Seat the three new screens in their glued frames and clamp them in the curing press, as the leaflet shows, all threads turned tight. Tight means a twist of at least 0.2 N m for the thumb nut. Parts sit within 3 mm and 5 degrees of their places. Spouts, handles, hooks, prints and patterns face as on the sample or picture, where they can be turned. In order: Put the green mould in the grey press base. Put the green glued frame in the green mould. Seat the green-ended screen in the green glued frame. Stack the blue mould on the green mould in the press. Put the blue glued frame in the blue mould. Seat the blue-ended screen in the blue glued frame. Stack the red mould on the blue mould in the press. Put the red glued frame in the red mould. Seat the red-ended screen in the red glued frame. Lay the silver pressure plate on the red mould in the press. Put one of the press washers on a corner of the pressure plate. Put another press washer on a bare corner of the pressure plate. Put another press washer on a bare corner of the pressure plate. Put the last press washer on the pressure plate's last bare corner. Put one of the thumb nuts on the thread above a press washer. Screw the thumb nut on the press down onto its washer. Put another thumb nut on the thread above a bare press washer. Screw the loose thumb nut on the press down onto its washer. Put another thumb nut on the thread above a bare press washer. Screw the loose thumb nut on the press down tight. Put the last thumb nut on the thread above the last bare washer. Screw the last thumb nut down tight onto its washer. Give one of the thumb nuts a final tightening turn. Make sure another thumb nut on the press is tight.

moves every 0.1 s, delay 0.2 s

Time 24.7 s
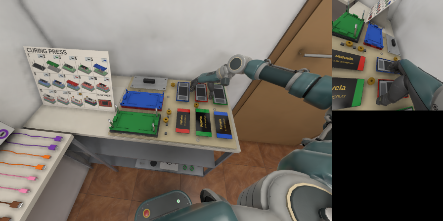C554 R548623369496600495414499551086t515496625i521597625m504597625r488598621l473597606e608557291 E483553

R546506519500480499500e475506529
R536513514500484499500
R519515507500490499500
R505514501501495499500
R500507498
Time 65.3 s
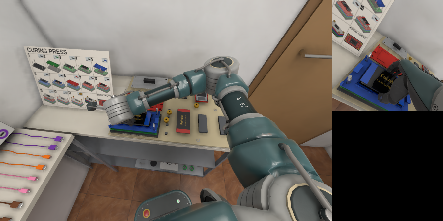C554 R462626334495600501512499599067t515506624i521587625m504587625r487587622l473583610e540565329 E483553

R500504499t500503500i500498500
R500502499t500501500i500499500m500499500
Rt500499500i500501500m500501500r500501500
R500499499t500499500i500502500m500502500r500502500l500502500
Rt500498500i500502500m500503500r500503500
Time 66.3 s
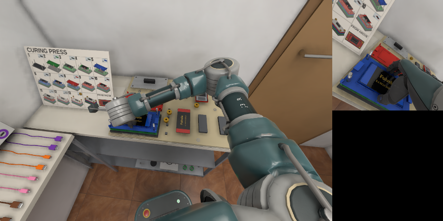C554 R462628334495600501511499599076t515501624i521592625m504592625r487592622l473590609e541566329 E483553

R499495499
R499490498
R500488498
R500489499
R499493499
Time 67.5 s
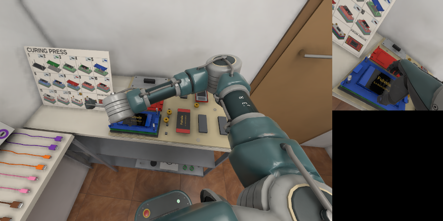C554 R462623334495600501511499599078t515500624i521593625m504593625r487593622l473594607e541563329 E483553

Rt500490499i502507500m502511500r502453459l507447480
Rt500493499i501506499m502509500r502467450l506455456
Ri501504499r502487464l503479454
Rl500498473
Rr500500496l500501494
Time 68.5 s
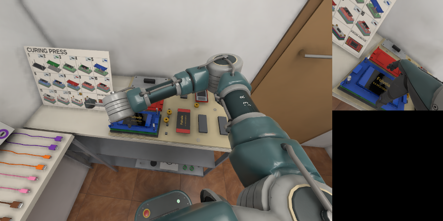C554 R462621334495600502510499600093t515492624i524599626m506601626r490540566l478539560e542563329 E483553

R529485528506469500500i500490500m500488500
R531486529506467500500t500503498i500490500m500488500
R531488529506466501500t500508499i500490499m500488499
R530488529506467502500t500510500i500489500m500488500
R528492527506470503500t500511500i500488500m500488500e545489472
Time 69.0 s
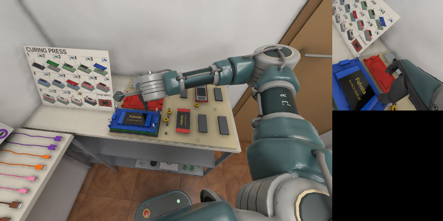C554 R476612348493599507460490591062t515505625i524582626m506582626r490540566l478539560e568554324 E483553

R525497524505473503500t500511500i500493500m500495500e531485478
R521501521504476503500t500510500i500494500m500495500
R515508515503480503500t500503500i500499500m500499500
R511514511502482503500t500501499i500496499m500496499r500500498l501501499
R509516509502484502500t500501500i500499500m500499500r500500499l501500500
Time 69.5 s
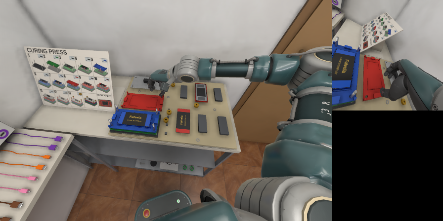C554 R489611361483598510421481558033t515521625i524568626m506569625r490540566l478539560e590549312 E483553

R507517508503484502500
R504522504503481503500t500504500i500499500m500499500r500500499l500500499
R503526501502479504500t500501500i500501500m500499500r500500501l500500501e499547498
R501526500502480504500t500502500i500499500l500500501e495548498
R500522499502486503500t500503500i500499500m500499500r500500499l500500499
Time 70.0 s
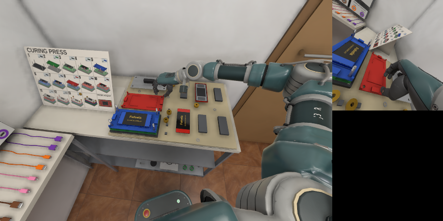C554 R493622366476597507408475529028t515524624i524566625m506567625r490540565l479539559e591556311 E483553

R499516498501492502500i500501500m500501500r500499500l500501500
R499508498i500501500r500500501l501500500
Rr500500501l500500501
hold
hold
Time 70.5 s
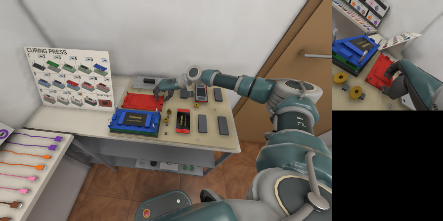C554 R494631366470595503405470512026t515527624i524567625m506568625r490540566l478539560e588571310 E483553

hold
R500502498
R501506498
R501511498500500499500
R500514499
R499512499
R499508499t500503500i500497500m500497500
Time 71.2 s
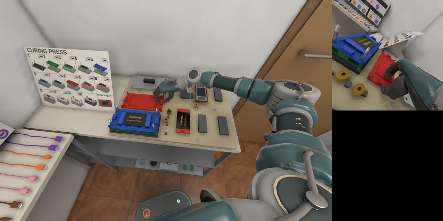C554 R494634366471596503405471512026t515527624i524567625m506568625r490540566l478539560e588572310 E483553

R499504498t500505500i500495500m500495500
R499502498i500495500m500495500
Rt500505500i500495500m500495500
Rt500504500i500494500m500495500
Rt500505500i500494500m500495500
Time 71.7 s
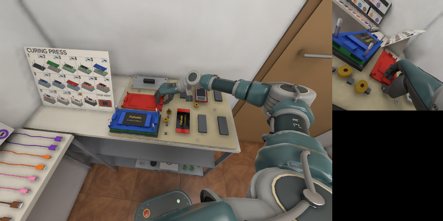C554 R494637366471596503405471512018t515530624i524563626m506563625r490540566l478539560e587574310 E483553

Rt500505499i499498499m500498499
Rt501515495i498494497m500495497r500500497l501500498
Rt502524491i498490496m499491495
Rt503525489i498488495m499489494r500500497l501501497
Rt503525490i498487495m499488495r500500497
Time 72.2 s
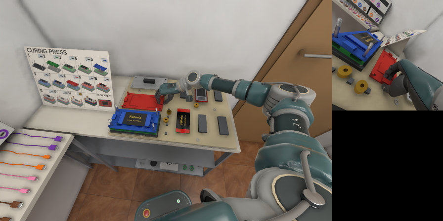C554 R494637366472596503405471512013t515533624i523560625m507560625r490540565l479539559e587574310 E483553

Rr500500497l501500498
Rr500500497l500500498
Rr500500497l500500498
R500496498501500503500
R500490498501500506500r500501497l500501498
R500478499501500507500
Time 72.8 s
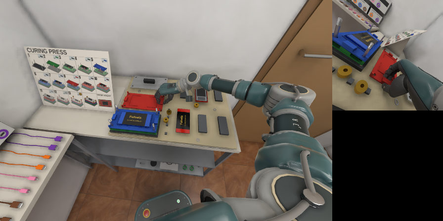C554 R494637366471596504405471512012t515533624i523560625m506560625r490540560l479540554e587574310 E483553

R500467498501500507500
R500455497501500507500t502523491i498486495m499487493r500501499l500501498e512486494
R499449492501500507500
R497454478
R495466463500500502500r499501499
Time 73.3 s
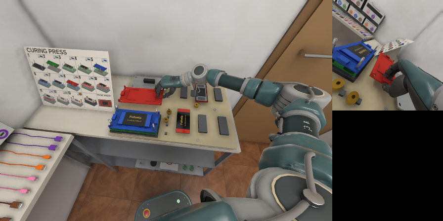C554 R494621365460591505409459511012t515534624i524560626m506561626r490541557l478541552e592572307 E483553

R493486453
R492503449
R493510454e512496487
R494509463e508496491
R496506475e505498494
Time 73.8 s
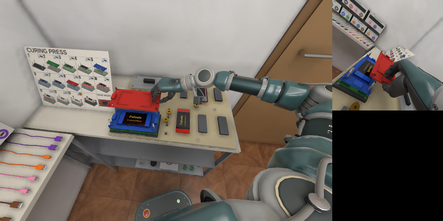C554 R491612344457590506410457512012t514534624i524560626m506561625r490542556l478542551e601565300 E483553

R497503485
R498501492
hold
hold
hold
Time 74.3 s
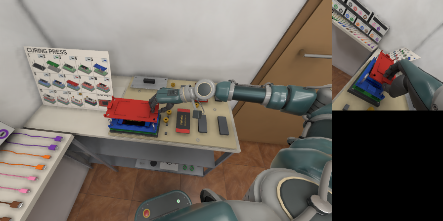C554 R490614334457590506411457511012t514534624i524560626m506561625r490542556l478542551e603564297 E483553

R499498499500500501500t504521492m500487494r500501499
Rt504520493i497488495m500488494
Rt503519494
Rt503518494i498488496m499489495
Ri499488496
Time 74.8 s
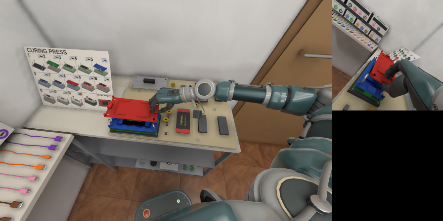C554 R490614334457590505411457512012t515534624i523560626m506561625r490543556l478542551e604564297 E483553

Rt502518494
hold
hold
R498499498
hold
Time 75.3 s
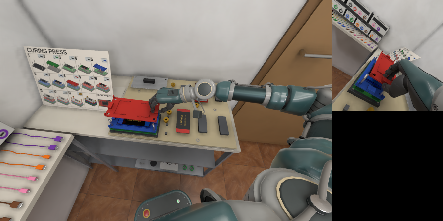C554 R490614334457590505411457512012t515533624i524560626m506561626r490543556l478542551e604564297 E483553

R498499498
Rt502517495i498489496
hold
hold
R499499497
R499499496
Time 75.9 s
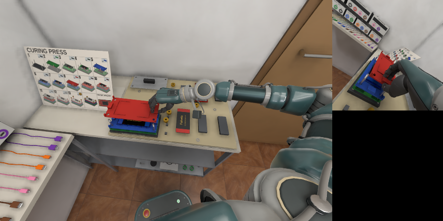C554 R489614334457590505411457512013t515533624i524560626m506561626r490543556l478542551e603564297 E483553

R499500494501500501500
R498500493
R498500493501501501500
R498499494
R498500494
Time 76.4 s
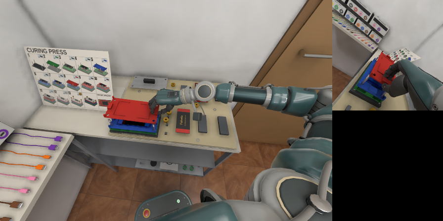C554 R489615333456590506411456511013t515533624i524560626m506561626r490543556l478542551e604564296 E483553

R498501494500500501500
R498503495
R499504497
R499504498
R498503498
